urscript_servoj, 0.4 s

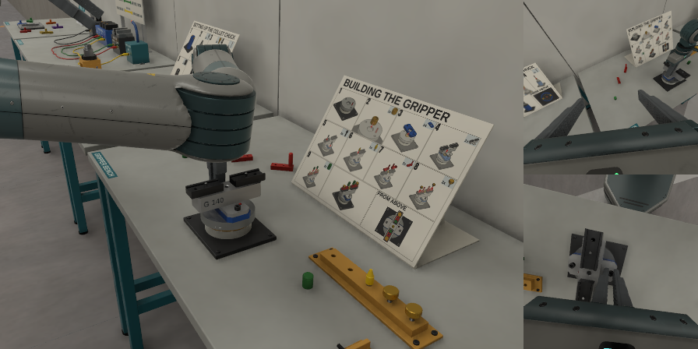R joints 82 29 -88 100 -97 90 -113, 601 -106 893, 0 0 -100, -7 100 0, 10. L joints 54 71 -8 144 -94 93 40, 481 332 1194, 71 -24 -66, -36 -93 -4, 128. Torso joints 700. Base. Camera 229 -941 1353, 45 78 -43, 87 -50 0
servoj([1.4254, 0.4987, -1.5304, 1.7396, -1.7012, 1.5621, -1.9710]) # right
rq_move(234) # right
servoj([0.9371, 1.2327, -0.1342, 2.5154, -1.6438, 1.6293, 0.7004]) # left
rq_move(0) # left
set_torso([0.700])
set_base([0.000, 0.000, 0.0000])

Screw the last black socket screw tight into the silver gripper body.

servoj([1.3843, 0.4990, -1.4729, 1.7372, -1.7294, 1.6020, -0.8835]) # right
rq_move(254) # right
servoj([0.9401, 1.2311, -0.1366, 2.5153, -1.6443, 1.6312, 0.7012]) # left
set_base([0.000, 0.000, -0.0003])
